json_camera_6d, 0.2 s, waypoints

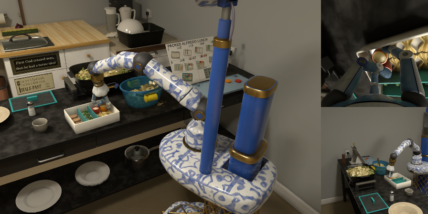R -321 -17 1658, 6 72 70, -29 68 -67, 43, tips 0 29 102, 25 15 147, -27 16 148. Base. Camera 1690, 2 -87 -50
{"arm": {"position": [-0.321, -0.017, 1.658], "rotation": [0.955, 0.162, -0.250, -0.291, 0.680, -0.673], "gripper": 0.043, "thumb": [0.000, 0.029, 0.102], "index": [0.025, 0.015, 0.147], "middle": [-0.027, 0.016, 0.148]}, "base": [0.000, 0.000, 0.000]}

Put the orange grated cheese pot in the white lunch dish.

{"arm": {"position": [-0.321, -0.017, 1.658], "rotation": [0.955, 0.162, -0.249, -0.291, 0.679, -0.673], "gripper": 0.049, "thumb": [0.000, 0.029, 0.102], "index": [0.029, 0.016, 0.147], "middle": [-0.031, 0.018, 0.148]}, "base": [0.000, 0.000, 0.000]}
